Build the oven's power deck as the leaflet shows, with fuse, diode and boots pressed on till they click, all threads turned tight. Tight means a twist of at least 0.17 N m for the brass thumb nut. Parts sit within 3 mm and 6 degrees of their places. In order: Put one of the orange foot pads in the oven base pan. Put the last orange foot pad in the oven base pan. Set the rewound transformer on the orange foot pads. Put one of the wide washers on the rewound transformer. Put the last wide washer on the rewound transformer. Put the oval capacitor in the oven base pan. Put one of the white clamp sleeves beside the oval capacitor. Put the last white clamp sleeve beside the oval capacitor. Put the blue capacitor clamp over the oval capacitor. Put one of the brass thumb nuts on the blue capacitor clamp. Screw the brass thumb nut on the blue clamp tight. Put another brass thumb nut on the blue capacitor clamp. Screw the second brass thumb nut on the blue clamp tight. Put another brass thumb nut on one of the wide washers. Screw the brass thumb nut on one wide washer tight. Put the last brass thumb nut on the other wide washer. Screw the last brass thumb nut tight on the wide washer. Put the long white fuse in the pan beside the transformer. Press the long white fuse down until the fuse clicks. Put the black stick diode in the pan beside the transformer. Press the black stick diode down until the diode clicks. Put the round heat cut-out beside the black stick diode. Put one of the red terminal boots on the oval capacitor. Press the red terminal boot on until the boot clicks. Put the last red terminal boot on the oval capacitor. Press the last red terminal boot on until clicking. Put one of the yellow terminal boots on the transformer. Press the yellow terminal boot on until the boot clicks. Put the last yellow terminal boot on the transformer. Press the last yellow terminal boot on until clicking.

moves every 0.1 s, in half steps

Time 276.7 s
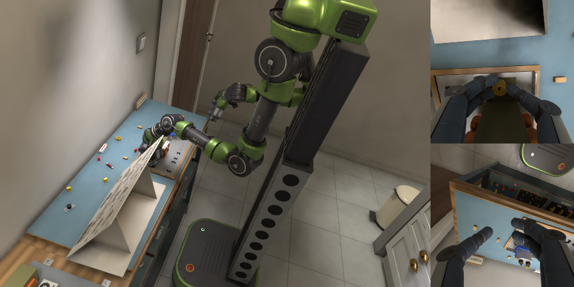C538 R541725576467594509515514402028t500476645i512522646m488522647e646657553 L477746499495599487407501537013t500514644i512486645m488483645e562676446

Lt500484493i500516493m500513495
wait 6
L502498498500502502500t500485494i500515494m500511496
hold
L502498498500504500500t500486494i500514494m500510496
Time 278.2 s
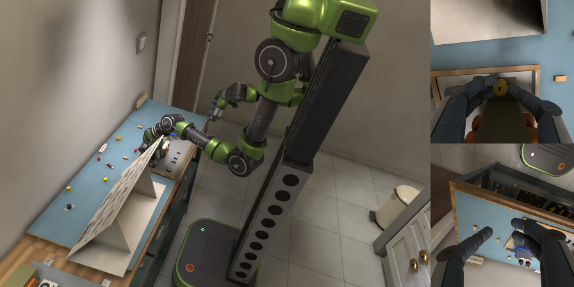C538 R541725576467594509515514402028t500476645i512522646m488522647e646657553 L477746499495599488408500539017t500517645i512484646m488481645e563676446

Lt500504500i500496500m500496500
Lt500509500i500492500m500492501
Lt500507500m500495501
Li500495501m500498501
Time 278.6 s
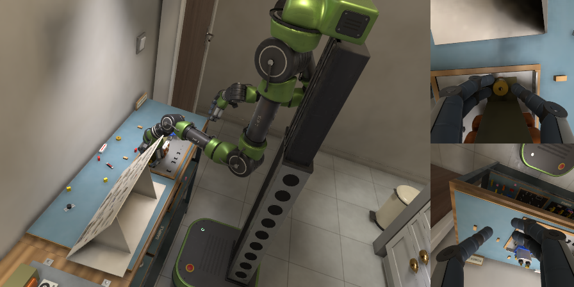C538 R541725576467594509515514402028t500476645i512522646m488522647e646657553 L477746499495599487408501539030t500524645i512478646m488475646e563676446

Lt500502500
L502500498502496500500
L508500496510468498500i500499500
L514500494520440498500
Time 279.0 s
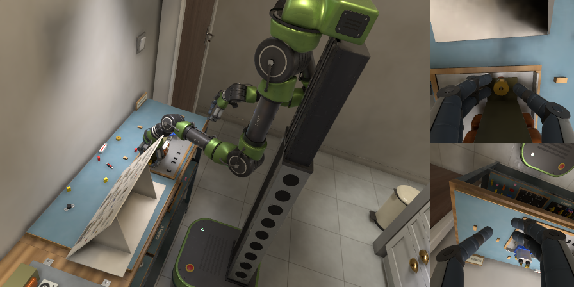C538 R541725576467594509515514402028t500476645i512522646m488522647e646657553 L478746499496599489405500533033t500526645i512475647m488475647e563676446

L522498494520440498500
L526498494
L528498500516492498500m500499500
L528500508522514496500
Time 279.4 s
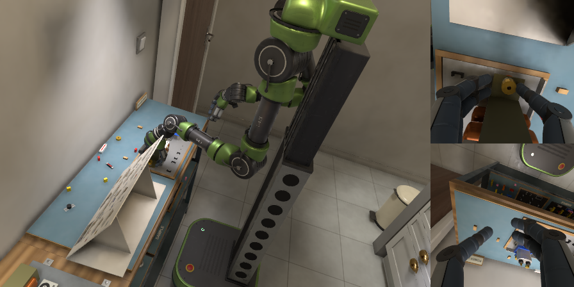C538 R541725576467594509515514402028t500476645i512522646m488522647e646657553 L481746499499600498401499513039t500531646i512475647m488475647e565676444

L530502514524524496500
L538502518522522498500t500493499
L546502506t500491499
L548502492504506500500t500490499
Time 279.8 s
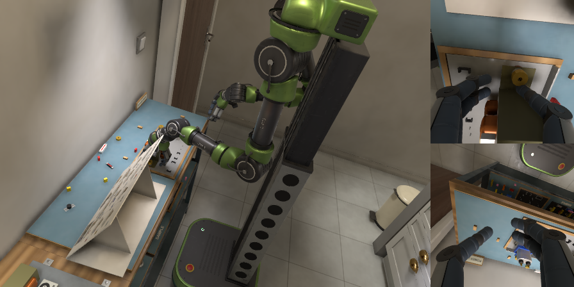C538 R541725576467594509515514402028t500476645i512522646m488522647e646657553 L486746501500600509403498523037t500529646i512475647m488475647e570676440

L532500478488490500500t500491499
L506500474474474502500t500493499
L488500476466464504500t500499500
L478500480464462506500t500503500
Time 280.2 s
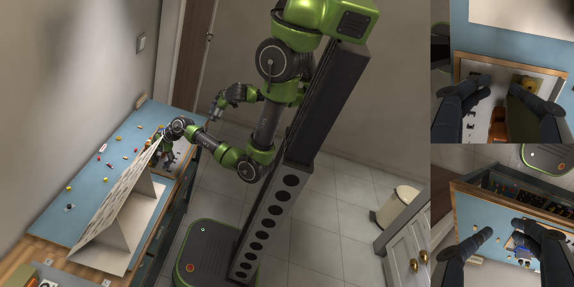C538 R541725575467594509515514402028t500476645i512522646m488522647e646657553 L488746498499600497401499511027t500519644i512475647m488475647e570676440

L470500478468466506500t500507501
L462500478474474506500t500510502
L452500490t500513503
L450502506496496502500t500515503
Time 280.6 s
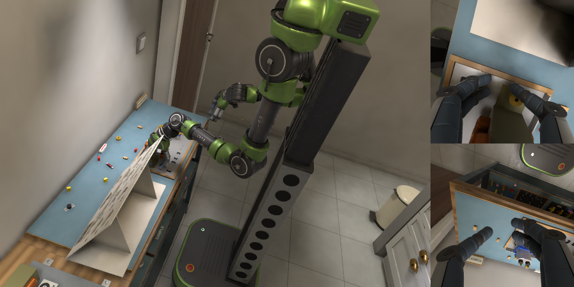C538 R541725575467594509515514402028t500476645i512522646m488522647e646657553 L483746494497599484400497498032t500523645i512475647m488475647e564676444

L470502520512512496500t500513502
L496500524524526494500
L516498522534536494500t500498500
L524496518536538496500t500495500
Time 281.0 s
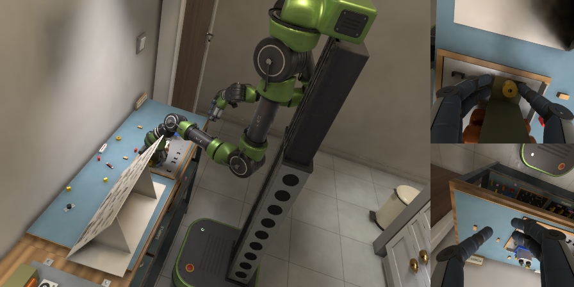C538 R541725576467594509515514402028t500476645i512522646m488522647e646657553 L481747498499600493400499508040t500532646i512475647m488475647e564676445

L528496518534534498500t500494499
L534498518526526498500t500492499
L544500508t500490498
L548500492506504500500t500488498
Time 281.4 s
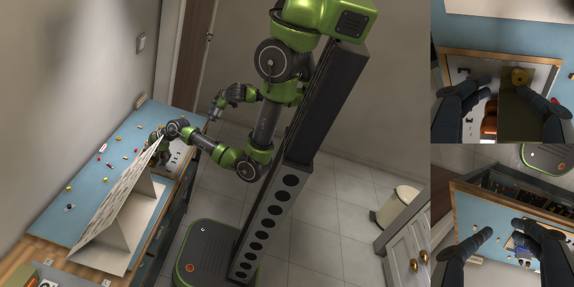C538 R541725576467594509515514402028t500476645i512522646m488522647e646657553 L486746501500600509403498523038t500530646i512475647m488475647e570676440

L532502480488488500500t500489498
L508500474474474502500
L488500476466464504500t500499500
L478500478464462506500t500504501
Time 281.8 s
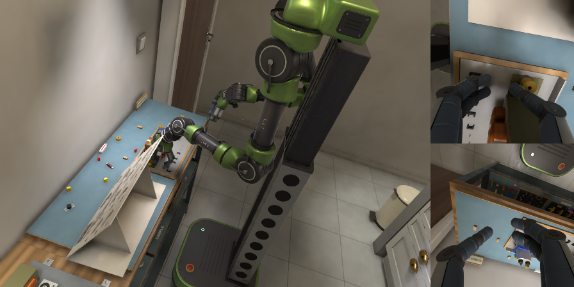C538 R541725575467594509515514402028t500476645i512522646m488522647e646657553 L489747498499600500401499514028t500520644i512475647m488475647e570676440

L470500478468466506500t500507501
L464500480474474506500t500510502
L454500492484484504500t500513503
L452502508494494502500t500515503
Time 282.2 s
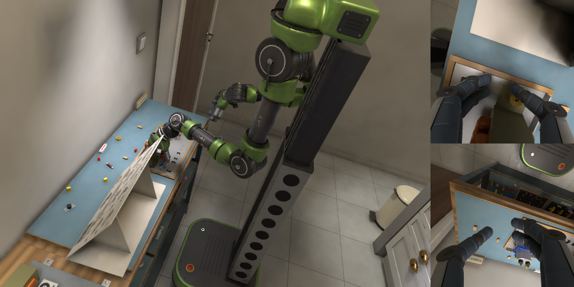C538 R541725575467594509515514402028t500476645i512522646m488522647e646657553 L484746494497599484400497498031t500523645i512475647m488475647e564676444

L468502520512512496500t500513503
L492500522524524494500t500508501
L508498514524524494500t500499500
L512496506516516498500t500495499
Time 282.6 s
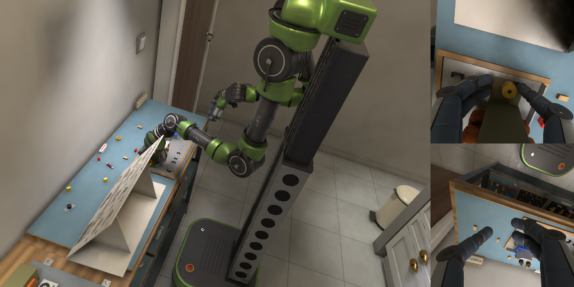C538 R541725576467594509515514402028t500476645i512522646m488522647e646657553 L481747498499600494400499508040t500532646i512475647m488475647e564676445

Lt500494499
Lt500494499
Lt500492499
Lt500491498
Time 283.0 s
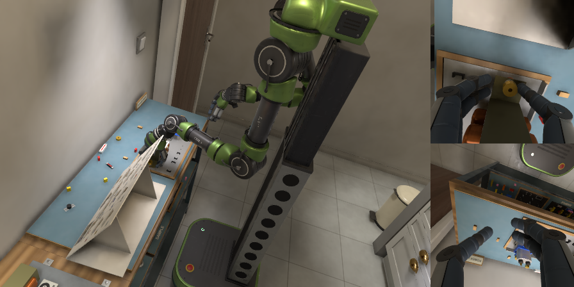C538 R541725575467594509515514402028t500476645i512522646m488522647e646657553 L481747498499600496400499510039t500531646i512475647m488475647e565676444

L506498502502502500500t500490498
L512500508512512498500t500490498
L520502512522522496500t500490498
L530502518526526496500t500489498
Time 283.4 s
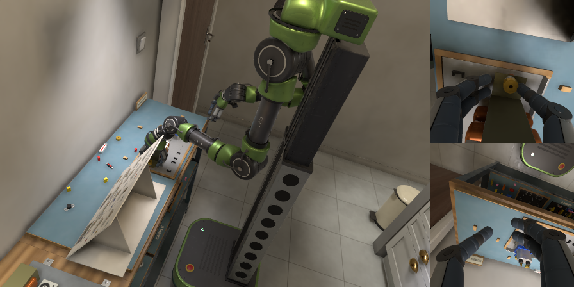C538 R541725576467594509515514402028t500476645i512522646m488522647e646657553 L482747500499600502401499516039t500531646i512475647m488475647e566676443

L540502518522522496500t500488497
L550502506514514498500t500487497
L550502490504504500500t500488497
L532502478488488500500t500493498
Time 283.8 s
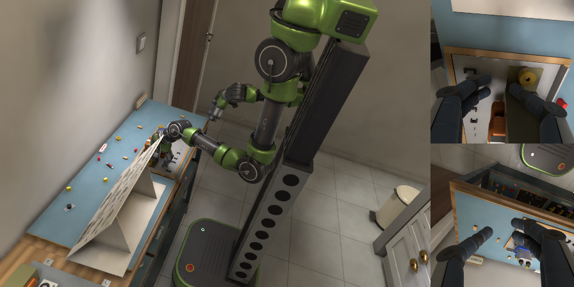C538 R541725576467594509515514402028t500476645i512522646m488522647e646657553 L489747501501600509403498523027t500519643i512475647m488475647e571676439

L504500476474474502500t500503501
L486500478466464504500t500507502
L476500480464462506500t500508502
L470500478468466506500
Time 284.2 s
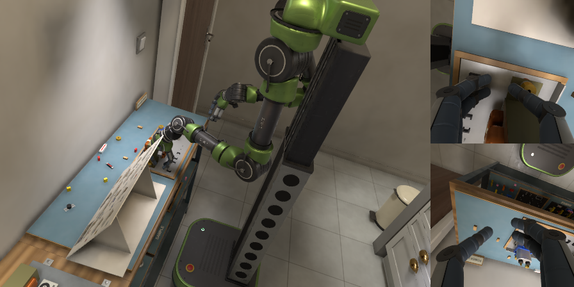C538 R541725575467594509515514402028t500476645i512522646m488522647e646657553 L488747497499600495400500509026t500518643i512475647m488475647e568676441

L462500478474474506500t500510503
L452500490484484504500t500513503
L450502506496494502500t500516504
L468502520512512498500t500516503
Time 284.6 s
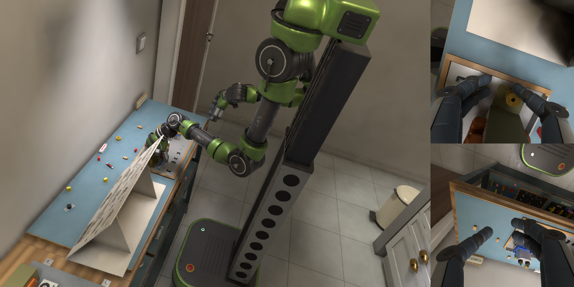C538 R541725575467594509515514402028t500476645i512522646m488522647e646657553 L482747495498599485400497498036t500527646i512475647m488475647e563676446

L492500526526526494500t500511502
L514498522534536494500t500500499
L524496520536538494500t500495499
L530496520534534498500t500493499
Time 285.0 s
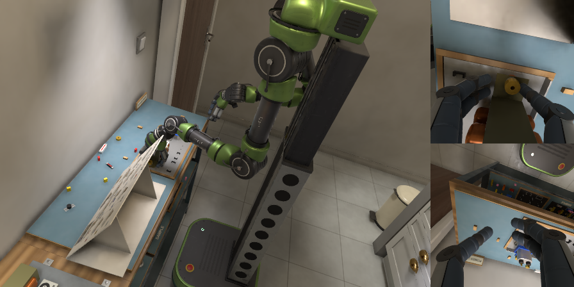C538 R541725576467594509515514402028t500476645i512522646m488522647e646657553 L482747499500600499401500513042t500534646i512475647m488475647e566676443

L536498518526526498500t500491499
L544500506t500489499
L546500492504504500500t500488498
L530502480488488500500t500490498
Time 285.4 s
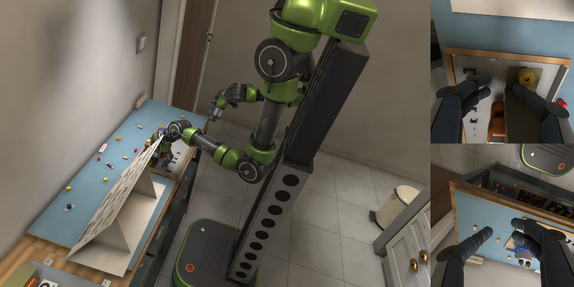C538 R541725576467594509515514402028t500476645i512522646m488522647e646657553 L488747501501600509403499523032t500524645i512475647m488475647e571676439

L506500478476474502500t500495499
L488500478466464504500t500502500
L478500480464462506500t500504501
L470500478466466506500t500506501
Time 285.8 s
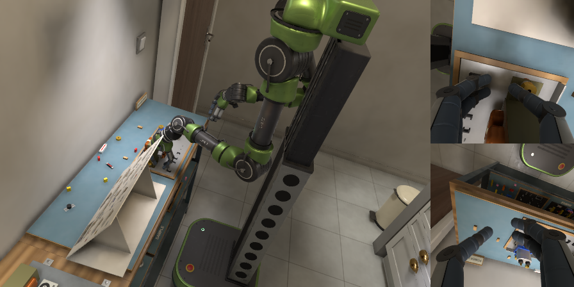C538 R541725576467594509515514402028t500476645i512522646m488522647e646657553 L488747497499600493400499507026t500517643i512475647m488475647e568676441

L462500478474472506500t500510502
L452502490t500513503
L450502506496494502500t500516504
L466502520512512498500t500516504
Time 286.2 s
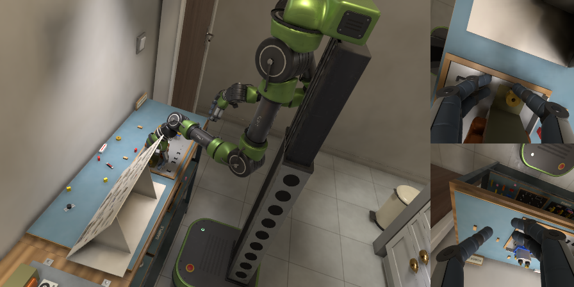C538 R541725575467594509515514402028t500476645i512522646m488522647e646657553 L482747495498599485400497498036t500527646i512475647m488475647e563676446

L492500526526528494500t500511502
L514498522534536494500t500501500
L524498520538538494500t500496499
L530498520534534496500t500493499
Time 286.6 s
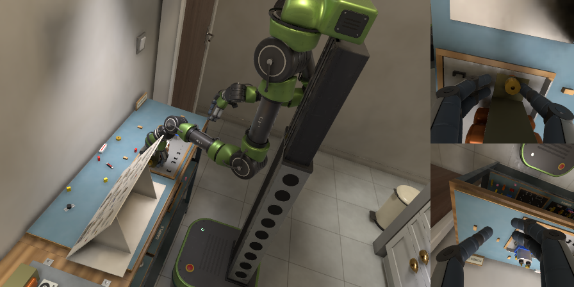C538 R541725576467594509515514402028t500476645i512522646m488522647e646657553 L482747499500600501401500515043t500534647i512475647m488475647e566676443

L534498518526526498500t500491498
L544500506t500489498
L546500492504504500500t500488498
L530500480488488500500t500490498
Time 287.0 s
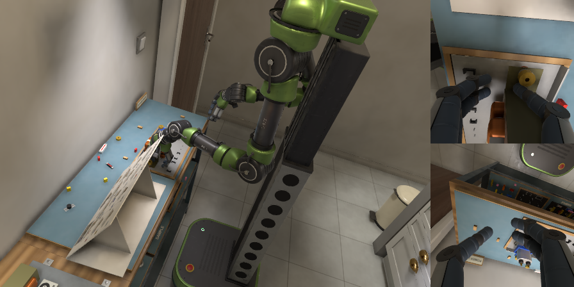C538 R541725576467594509515514402028t500476645i512522646m488522647e646657553 L488747501501600509403499523032t500524645i512475647m488475647e571676439

L506500476476474502500t500495499
L488500478466464504500t500502500
L478500480464462506500t500504501
L470500478466466506500t500507502
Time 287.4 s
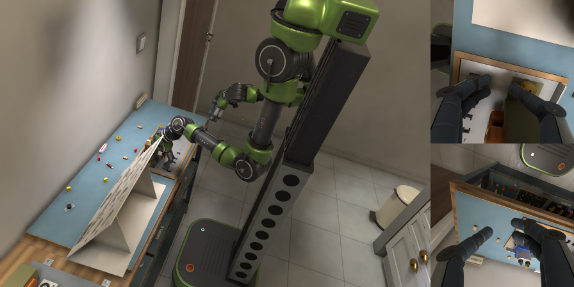C538 R541725576467594509515514402028t500476645i512522646m488522647e646657553 L488747497499600493400499507026t500518643i512475647m488475647e568676441

L462500478474474506500t500510503
L452502490484484504500t500513503
L450502506496494502500t500515504
L466502520512512498500t500516503
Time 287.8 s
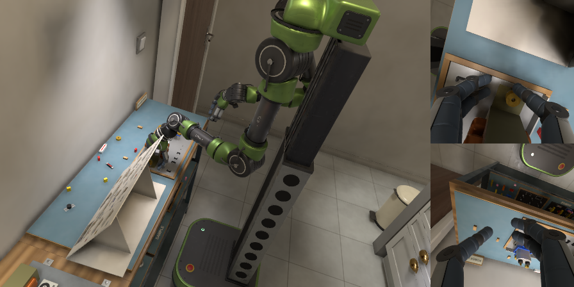C538 R541725575467594509515514402028t500476645i512522646m488522647e646657553 L482747495498599485400498498036t500528646i512475647m488475647e563676446

L492500524524524494500
L508498518524524494500t500501500
Lt500495499
L508496514510510500500t500492499
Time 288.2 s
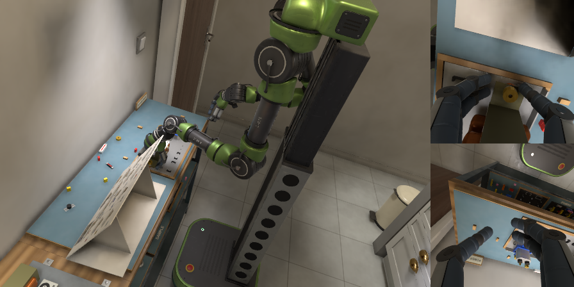C538 R541725575467594509515514402028t500476645i512522646m488522647e646657553 L481748496500600494400500507044t500535647i512475647m488475647e564676444

Lt500490498
Lt500488498
Lt500486497
Lt500485497
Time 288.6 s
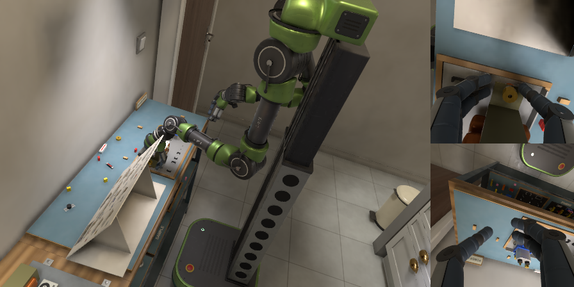C538 R541725575467594509515514402028t500476645i512522646m488522647e646657552 L481748496499600494400499507042t500534647i512475647m488475647e565676444

Lt500483497
Lt500482496
Lt500482496
L512494524510510498500t500481495
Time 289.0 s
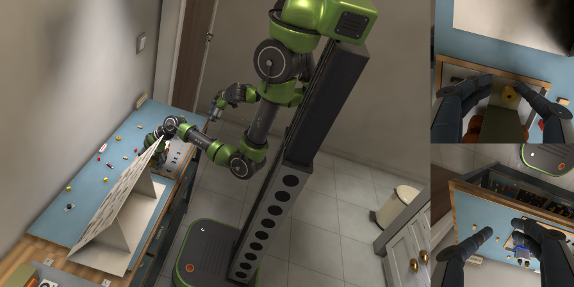C538 R541725575467594509515514402028t500476645i512522646m488522647e646657552 L481748496499600494400499507040t500532647i512475647m488475647e565676444

L518490538522524496500t500481495
L528488550532534496500t500480494
L537488558534536498500t500478494
L549488562530532498500t500476493
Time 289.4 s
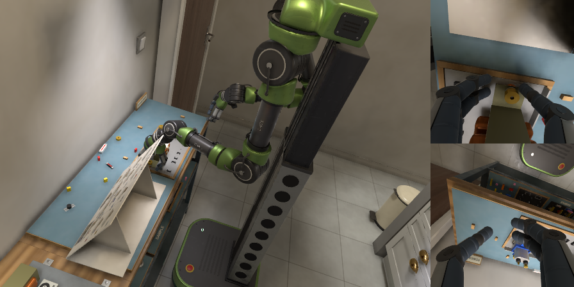C538 R540725573467594509515515402028t500476645i512522646m488522647e646657552 L482748494500600503401499516045t500537647i512475647m488475647e568676442

L504496510496498500500t500475493i500497500m500497500 B500500500
Lt500472492
Lt500471491m500498500
hold
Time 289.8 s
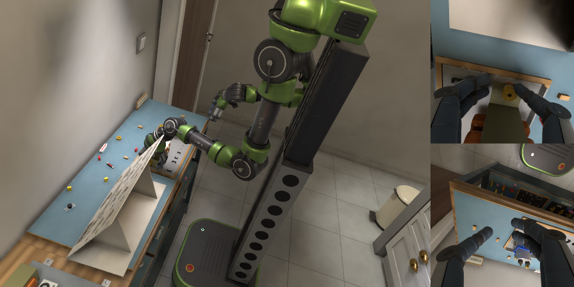C538 R541725576467594508515514402028t500476645i512522646m488522647e647656551 L481747497499600499401499512038t500527645i512472647m488472647e566676443

L508500498
Lt500482494
Lt500487496i500502500m500502500
L508498498490492502500t500496500
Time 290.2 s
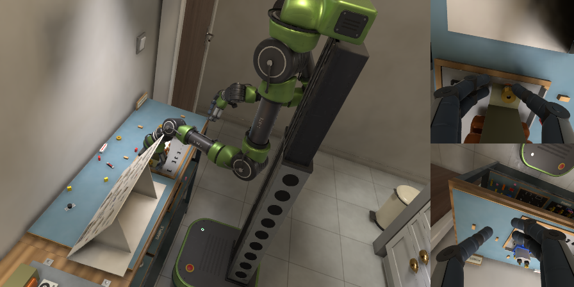C538 R540725575467594509515514402028t500476645i512522646m488522647e646657553 L481748495500600500401500513033t500523644i512473647m488473647e567676443

L498498502474478504500t500495499i500507498m500507498
L488496508472476506500t500503502i500502500m500502500
L482496510482486504500t500504501
L484496508494496502500t500506502
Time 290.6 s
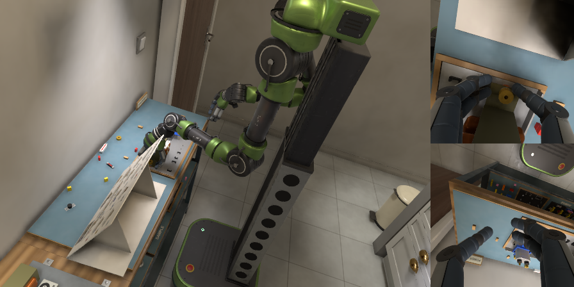C538 R541725575467594508515514402028t500476645i512522646m488522647e646657553 L480747496498599488400499503032t500525645i512475646m488476646e562676446

Lt500503500
Lt500501500
hold
hold
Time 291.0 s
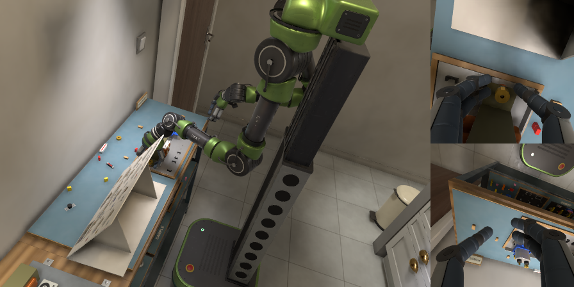C538 R541725575467594509515514402028t500476645i512522646m488522647e646657553 L479747496498599488400499504034t500527645i512475647m488475647e561676447

hold
hold
hold
hold
L502500500
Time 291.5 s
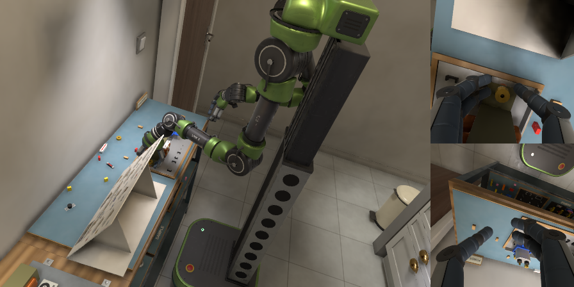C538 R541725575467594509515514402028t500476645i512522646m488522647e646657553 L479747496498599488400499504034t500527645i512475647m488475647e561676447

hold
hold
L500500500
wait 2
L512500508510506498500
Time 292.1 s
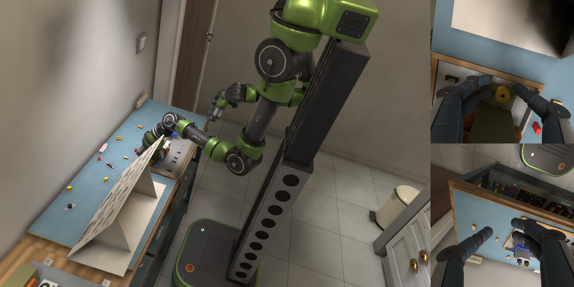C538 R541725575467594509515514402028t500476645i512522646m488522647e646657553 L479747496498599488400499504034t500527645i512475647m488475647e561676447

L524500516518514496500
L530500520528524496500
L530500520532530496500
L532498522530530496500t500497500
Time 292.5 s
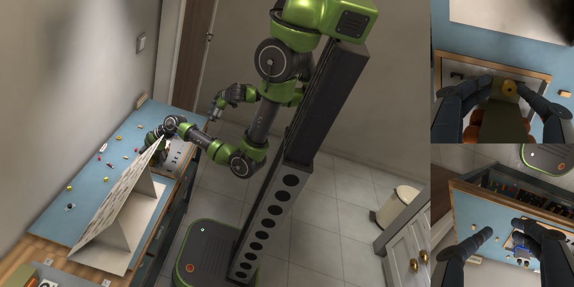C538 R541725575467594509515514402028t500476645i512522646m488522647e646657553 L482747499500600499401500513039t500531646i512475647m488475647e565676443

L538500520526524498500t500494499
L546500509516516498500t500491499
L548500493506504498500t500490499
L530500480488488500500t500491499
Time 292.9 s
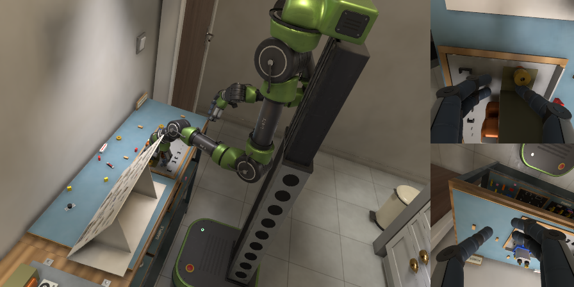C538 R541725575467594509515514402028t500476645i512522646m488522647e646657553 L487747502501599510403499523036t500528646i512475647m488475647e570676439

L508500474474474502500t500493499
L488500474464464504500t500497499
L478500476462462506500
L468502476468466506500t500504501
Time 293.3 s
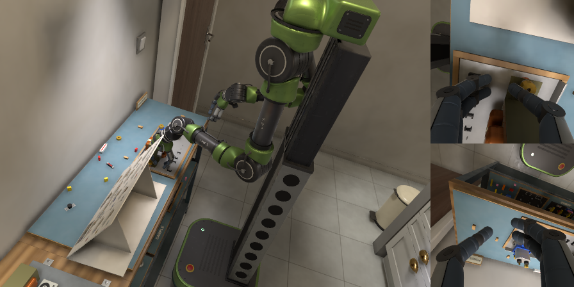C538 R541725575467594509515514402028t500476645i512522646m488522647e646657553 L488747498500600495400500509025t500517643i512475647m488475647e568676441

L462502478474474506500t500508502
L454502491484484504500t500512503
L452500507494494502500t500515503
L468500520512510498500t500515503
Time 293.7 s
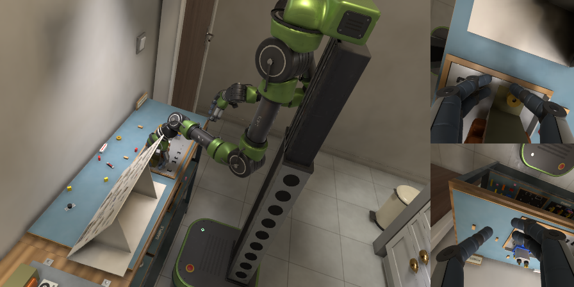C538 R541725575467594509515514402028t500476645i512522646m488522647e646657553 L483747495498599484400498498031t500523645i512475647m488475647e562676446

L494498526526526494500t500510501
L514498522534536494500t500501500
L524498520538538494500t500497500
L528498520534532498500t500495500
